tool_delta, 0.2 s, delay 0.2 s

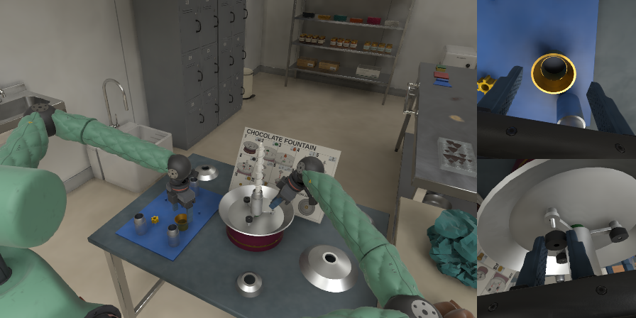R 153 745 877, -46 86 21, -41 0 -91, 24. L -187 804 875, 0 100 0, 71 0 -70, 78. Base. Camera 885, 2 54 84, 100 -3 0

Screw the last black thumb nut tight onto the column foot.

R500501502500500500476 L501499500500500500500 B500500500
